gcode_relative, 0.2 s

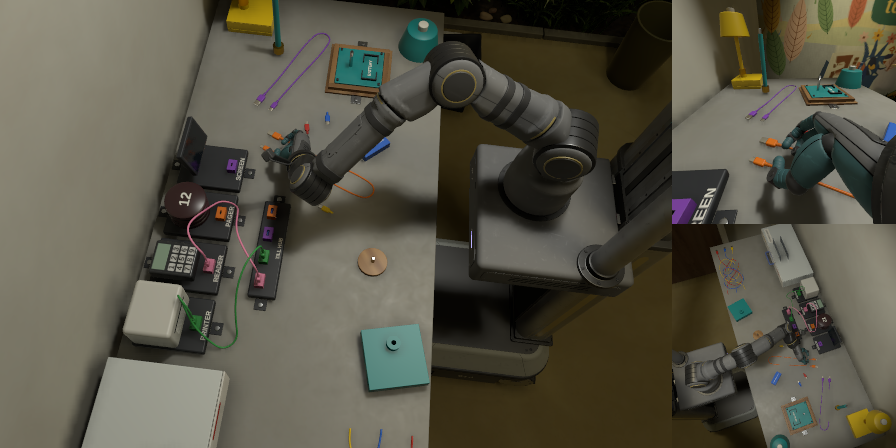R 597 -46 31, 65 -27 -71, -38 -92 0, 6, tips 15 26 90, 15 53 92, 5 37 63. Base. Camera 437 622 1047, 2 -44 -90, -99 -12 4

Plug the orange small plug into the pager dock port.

G91 G1 X7.0 Y-2.3 Z-2.4 A0.0 B0.0 C0.0 S6.7
